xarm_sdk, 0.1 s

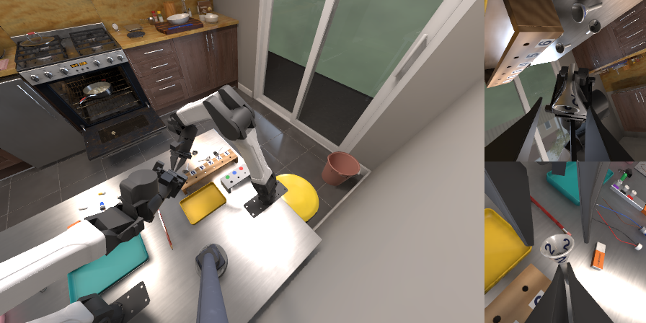R 322 -38 114, -32 72 -61, 63 64 44, 6. L 290 -24 141, 68 -61 -40, 72 47 51, 50. Camera -102 -45 637, 47 -37 -80, -61 -79 0
right.set_servo_cartesian([321.9, -38.4, 114.3, 144.4, -41.3, 161.0])
right.set_gripper_position(67)
left.set_servo_cartesian([290.1, -24.4, 140.6, 128.1, 49.3, 79.0])
left.set_gripper_position(567)

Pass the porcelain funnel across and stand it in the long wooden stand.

right.set_servo_cartesian([321.8, -38.5, 114.3, 144.4, -41.3, 161.0])
right.set_gripper_position(40)
left.set_servo_cartesian([296.1, -31.0, 138.2, 127.5, 49.4, 77.9])
